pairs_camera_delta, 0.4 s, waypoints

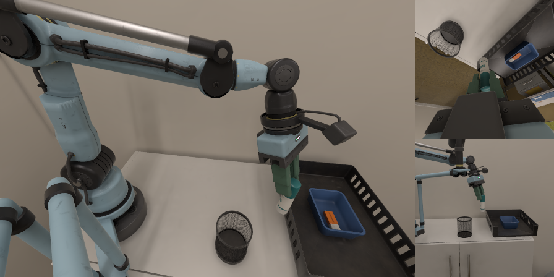R 162 93 342, 24 90 36, 72 -41 55, 24. Camera 1282, 0 -81 -59

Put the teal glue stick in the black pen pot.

position x=-99 y=+31 z=-27 rotation rx=-0.2 ry=+5.6 rz=+4.2 grip=-9
